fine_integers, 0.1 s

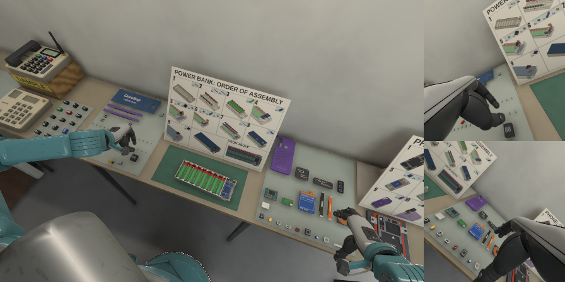R 399 -430 1007, 0 0 -100, 100 0 0, 96, tips 15 -12 123, 21 106 124, 4 106 125. L 478 273 945, 6 -16 -99, -95 -31 -1, 6, tips 15 -30 124, 16 -58 124, 6 -44 74. Base. Camera 202 -95 1620, 50 13 -86, 33 -94 5
39949,-42982,100673,22205,22201,41,9600,1503,-1203,12307,2120,10565,12424,405,10633,12532,47832,27309,94466,24595,-17857,2189,578,1525,-3035,12420,1587,-5848,12449,635,-4378,7387,0,0,0

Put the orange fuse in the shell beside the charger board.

39956,-42982,100660,22204,22194,15,9600,1500,-1198,12309,2123,10560,12426,403,10630,12534,49108,33159,93941,25349,-16741,2739,532,1518,-3168,12410,1575,-5926,12478,628,-4381,7381,6,-5,-1
